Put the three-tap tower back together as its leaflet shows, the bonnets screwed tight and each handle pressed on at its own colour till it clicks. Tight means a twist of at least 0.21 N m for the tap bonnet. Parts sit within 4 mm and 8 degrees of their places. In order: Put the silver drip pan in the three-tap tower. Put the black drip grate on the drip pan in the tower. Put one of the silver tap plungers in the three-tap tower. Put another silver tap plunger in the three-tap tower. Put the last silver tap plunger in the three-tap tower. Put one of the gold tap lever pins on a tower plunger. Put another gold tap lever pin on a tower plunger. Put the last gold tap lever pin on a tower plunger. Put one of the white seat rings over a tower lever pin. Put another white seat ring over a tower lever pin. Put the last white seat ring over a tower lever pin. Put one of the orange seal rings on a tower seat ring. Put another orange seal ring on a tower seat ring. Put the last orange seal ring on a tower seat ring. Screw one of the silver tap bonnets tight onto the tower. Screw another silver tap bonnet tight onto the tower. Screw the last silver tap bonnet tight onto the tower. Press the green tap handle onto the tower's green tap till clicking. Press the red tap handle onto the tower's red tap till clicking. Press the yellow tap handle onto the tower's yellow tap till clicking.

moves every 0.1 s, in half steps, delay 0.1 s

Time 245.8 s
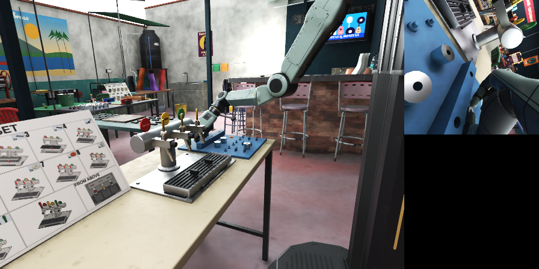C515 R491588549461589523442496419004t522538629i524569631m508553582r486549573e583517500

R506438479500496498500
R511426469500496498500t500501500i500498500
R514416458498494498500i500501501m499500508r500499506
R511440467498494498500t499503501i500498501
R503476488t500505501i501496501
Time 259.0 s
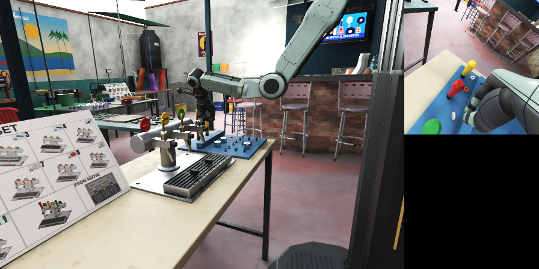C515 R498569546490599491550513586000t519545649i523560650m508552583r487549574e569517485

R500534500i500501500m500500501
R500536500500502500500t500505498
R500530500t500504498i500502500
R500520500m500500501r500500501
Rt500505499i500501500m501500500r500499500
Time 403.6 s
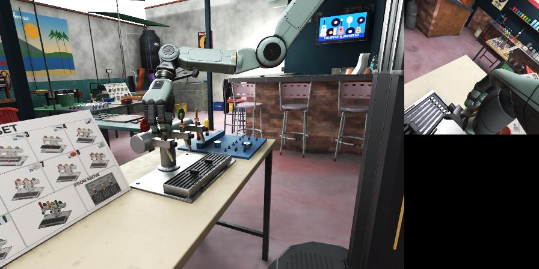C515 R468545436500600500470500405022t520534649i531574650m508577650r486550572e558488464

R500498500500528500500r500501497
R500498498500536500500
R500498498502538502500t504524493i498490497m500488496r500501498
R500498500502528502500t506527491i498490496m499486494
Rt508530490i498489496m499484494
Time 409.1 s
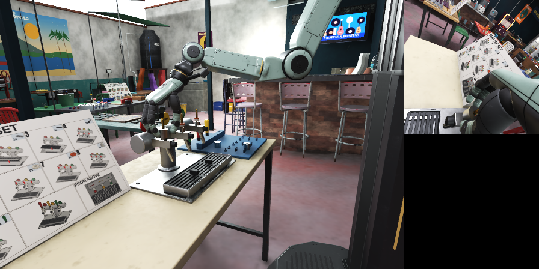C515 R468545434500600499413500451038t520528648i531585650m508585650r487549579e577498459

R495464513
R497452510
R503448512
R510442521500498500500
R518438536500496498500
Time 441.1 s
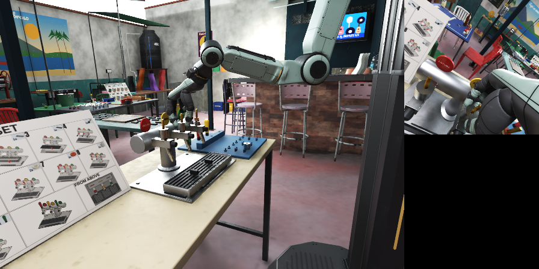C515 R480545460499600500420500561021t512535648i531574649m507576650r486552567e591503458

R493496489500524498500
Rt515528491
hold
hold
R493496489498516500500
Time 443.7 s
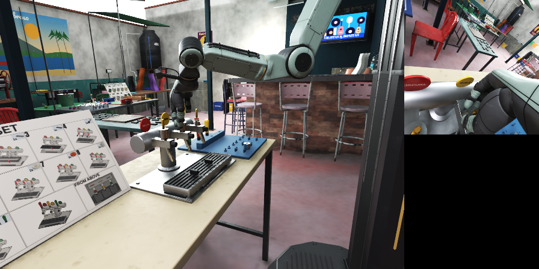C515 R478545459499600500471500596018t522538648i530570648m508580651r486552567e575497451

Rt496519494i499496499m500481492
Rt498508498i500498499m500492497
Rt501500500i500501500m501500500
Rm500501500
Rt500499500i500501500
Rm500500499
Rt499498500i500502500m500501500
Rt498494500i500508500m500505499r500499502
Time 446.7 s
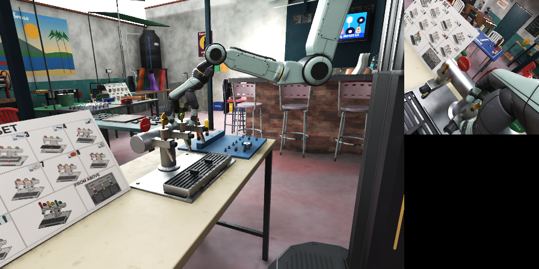C515 R481545460501600500401501510038t520527648i531585650m508585650r487548580e595504461

R498500502498440500500
R500500502498438500500
R500500500498436500500
R500500500498434500500
R498498502498448500500
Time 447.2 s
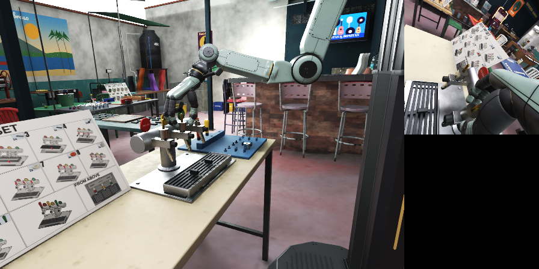C515 R481545460501600500412501453038t520527648i531585650m508585650r487548580e589502466

R498498502500486500500
R500500500500514498500
hold
R502500498500504500500
hold
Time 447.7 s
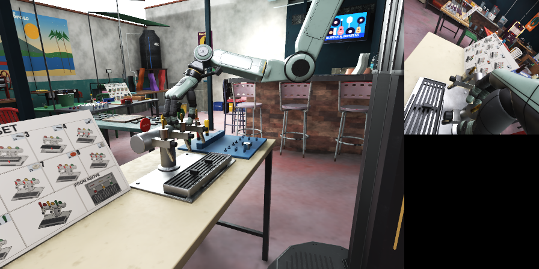C515 R481545460501600500420501440038t520527648i531585650m508585650r487548580e585501467

hold
hold
R498500502i500499500m500499500
R496500502t500504500i500496500m500495500
R496500500i500495500m500495500
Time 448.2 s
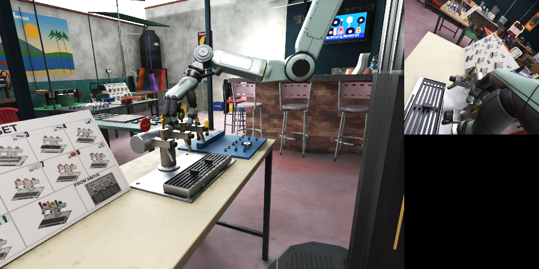C515 R481545460501600500420501440038t520527648i531585650m508585650r487548580e585501467

Rt500504500i500495500m500494500
Rt500504500i500495500m500494500
R500498500i500495500m500494500
Rt500504500i500495500m500500499
Rt500504499i500498499m500496498
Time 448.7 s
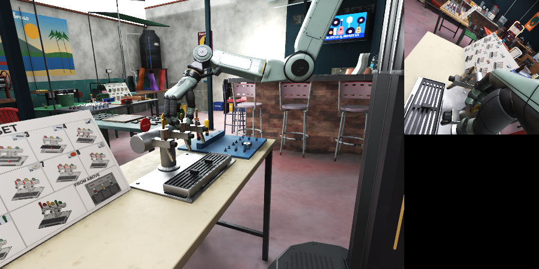C515 R480545460501600500420501440026t520532649i531577650m508577651r487548580e584501467

Rt501515496i499494498m499491496r500501497
Rt501519494i498491497m499489496r500500496
Rt501518495
Rt501518495i499490497m500489496r500500497
Ri499490497r500500497
Rr500500497
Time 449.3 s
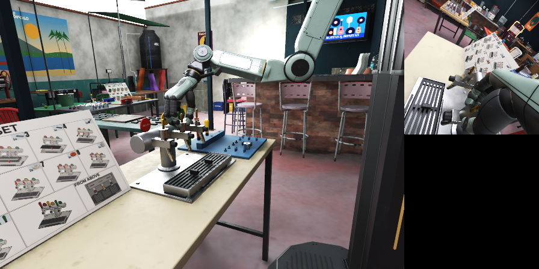C515 R480545460501600500420501440023t520535648i531576650m508576650r487548575e584501467

Rr500501497
R500498500500510500500r500501497
R500498500500524500500
R500498500500534500500r500501497
R500498500500538500500
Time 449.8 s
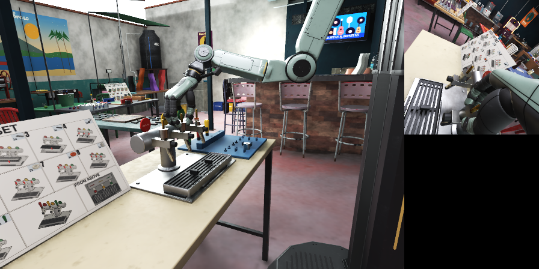C515 R480545460501600499415501447022t519534648i531575650m508576650r487549571e586502467

R500498502500530500500t505521493i498491497m499488495r500501498
R500498502502516500500t507524493i498490497m499486495r500502499
Rt509526491i498489496m499484494
hold
Rt510526491
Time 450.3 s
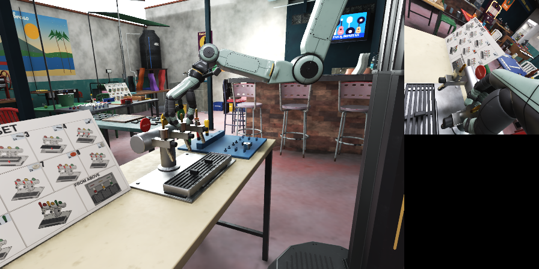C515 R480545460501600500406501466022t515535648i532574649m508577650r486552568e590503465

R500498502500510500500
R500498502500524500500
R500498502500536500500t511526491i497489496
R500498502500540500500
R500498502502532500500
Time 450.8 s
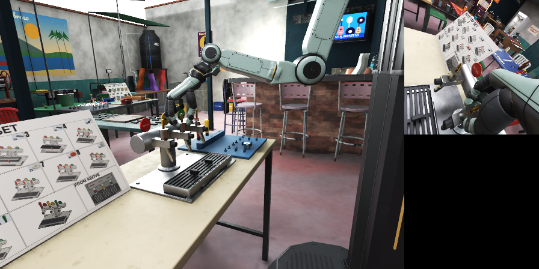C515 R480545460501600499402501481021t515535648i532574649m509577650r486552568e592503464

R500498502502516500500t513526491
hold
hold
R500498502500518500500t515527491
R500498502500536500500
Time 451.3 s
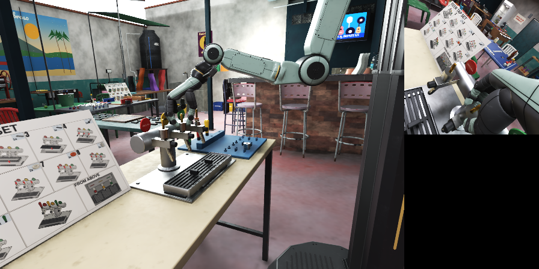C515 R480545460501600499400501494021t515535648i532574649m509577650r486552568e594504463

R500498500500542500500
R500498500502538500500
R500498496500524498500t516527491i496486496
hold
hold
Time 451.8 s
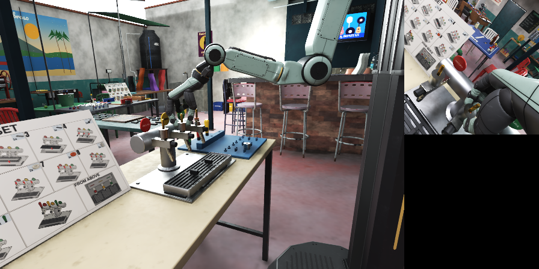C515 R480545461501600499403501523021t516535648i532576650m508574650r486552568e595504461

Rt517528490i497485495m499489495
R500500500500500500500
hold
hold
hold
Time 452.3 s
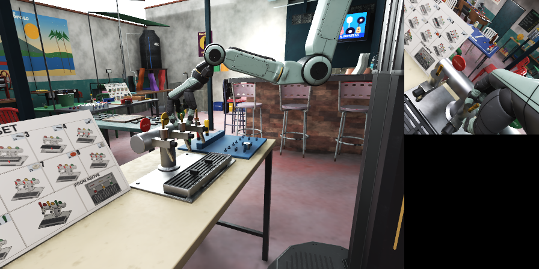C515 R480545461501600499403501523021t517535648i531577650m507572649r486552568e595504461

Rt514524493i497486496m500493497
Rt506510498i499494499m500497499
Rt500499500i500501500m500501500
hold
Rt501500500m500501500
Rt501500500i500501500
Rt501499500i500502500m500502500
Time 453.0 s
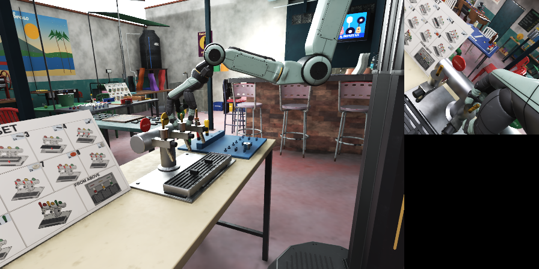C515 R480545461501600499403501524026t516532648i531579650m507574649r486552568e594504461

Rt502495500i500506500m500508500r500499502
Rt503493500m500511500r500497507
Rt502496500m501509500r500497508
Rt501499500m501503500r500498508
Rt501501500
Rr500500503
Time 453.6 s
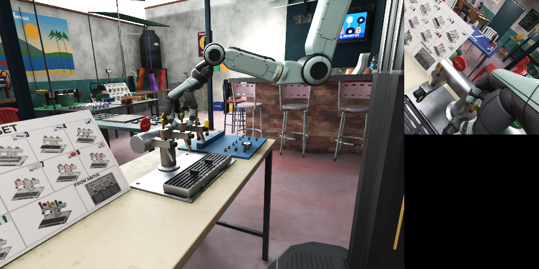C515 R480545461501600499403501524040t519526648i531585650m508586649r487549576e594504461

hold
Rr500500501
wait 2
R502484496i500501499m500501500
R501468494
R502458500i500501500
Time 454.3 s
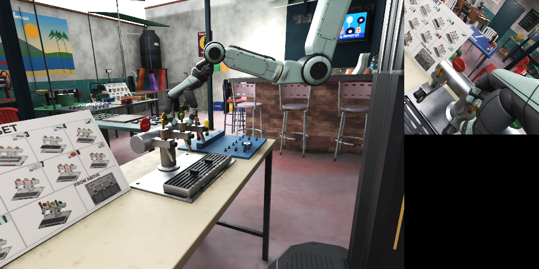C515 R480542460501600499403501524039t519527648i531585650m508585649r487549579e594504461

R507454507
R520456520500496500500
R538462536500492498500
R556472555500488498500
R567478566500486498500
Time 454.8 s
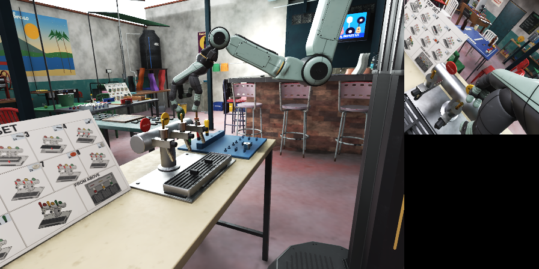C515 R486531466501600499402501520040t519527648i531586650m508586649r487549579e596504462

R575484571500484498500
R578490573500482500500
R580502573502478500500
R579512569502476498500
R579524565500474498500
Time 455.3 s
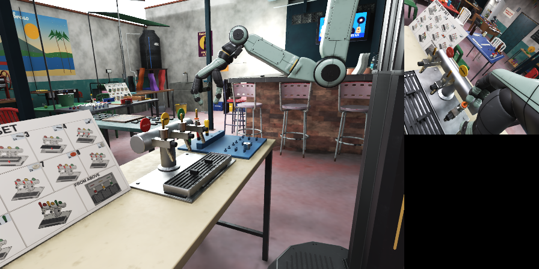C515 R507529485500600500400500502040t519527648i531586650m508586649r487549579e610506463

R578538561500474500500
R576552555502478500500
R569562549502484500500
R565572544500488498500
R564578540500490498500
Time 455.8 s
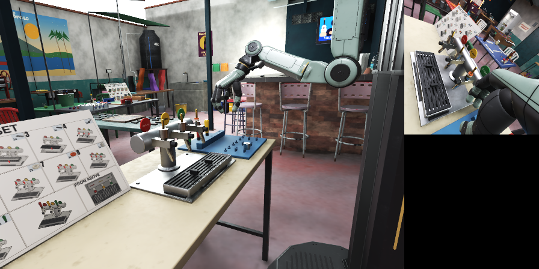C515 R528542500499600500402499481040t519527648i531586650m508586649r487549579e620506459

R564580540502492498500
R562578538502494498500
R558576536502494498500
R553574533502494498500
R543568526502496500500
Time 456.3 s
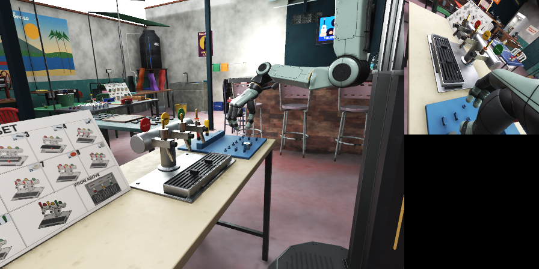C515 R544563511500600499403500474040t519527648i531586650m508586649r487549579e622506454

R528560517502496500500
R513548509
R504534504
R502518502
hold
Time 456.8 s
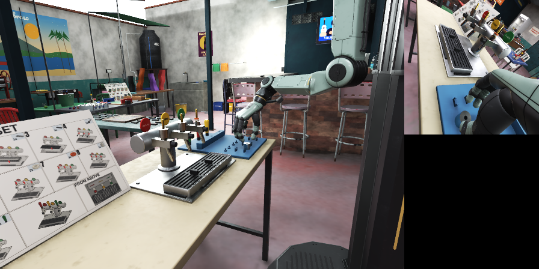C515 R550577514500600500404500472040t519527648i531586650m508586649r487549579e620506455

hold
hold
R498508502
R498516504500500498500
R498522504
R498524504
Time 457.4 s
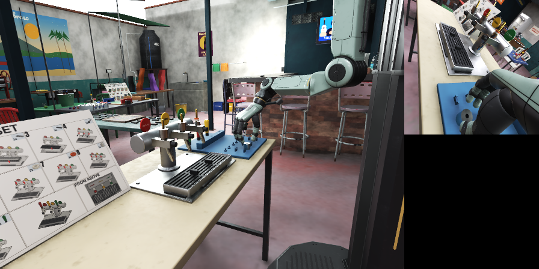C515 R550579515500600500404500472040t519527648i531586650m508586649r487549579e620506455

R500522502
R500516502
R500510500
hold
hold
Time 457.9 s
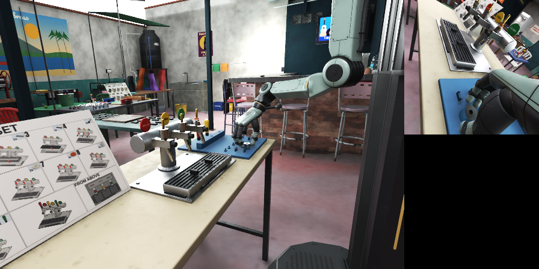C515 R550584515501600500404501472040t519527648i531586650m508586649r487549579e619506457

hold
Rt500503500i500497500m500497500
Rt500504500i500495500m500496500
Rt500504500i500495500m500496500
Rt500503500i500495500m500496500
Rt500503500i500495500m500496500
Rt500503500i500495500m500496500
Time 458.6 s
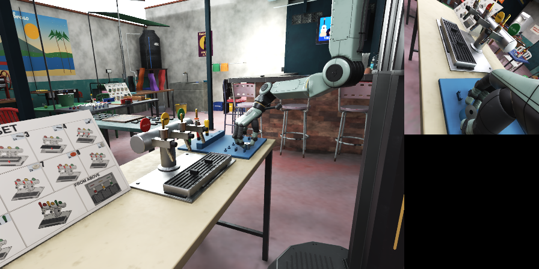C515 R550584515501600500404501472031t520531648i531581650m508582649r487549579e619506457

Rt500499500i500495500m500496500
Rt500501500i499499500m500499500
Rt500507498i499498499m500498499r500500498
Rt501513497i499497498m500497498r500500496
Rt501513497i499495498m500496498
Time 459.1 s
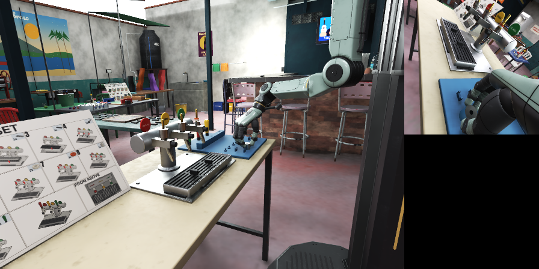C515 R550584515501600500404501472025t520533648i531576650m508578650r487549578e619506457

Ri499494498m500495498r500500497
Rr500500497
Ri499494499r500500497
Rr500501497
R500492500r500501497
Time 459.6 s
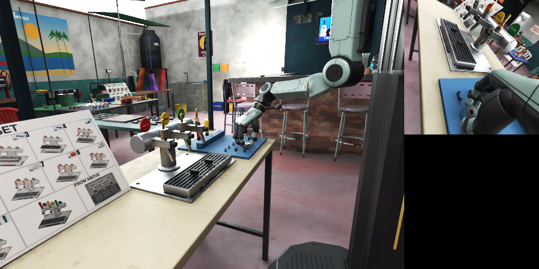C515 R550584515501600500404501472024t520534648i531576650m508578649r487549573e619506457

R500480500
R494468497500498500500r500501497
R485456491500494500500
R470444485500488500500
R455436476500482500500r500501499
